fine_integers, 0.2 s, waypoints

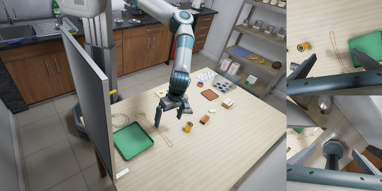R 520 52 650, 0 0 -100, 0 -100 0, 128. L 468 711 139, 0 -1 -100, 72 -70 0, 128. Camera 1044 713 796, -72 -18 -67, -31 95 7
52003,5234,64969,31400,-3,-17,12800,46849,71085,13898,28844,12234,-111,12800

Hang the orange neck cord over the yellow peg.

52014,5217,64959,31407,-5,-18,12800,48794,74282,8518,28438,13403,-60,8800
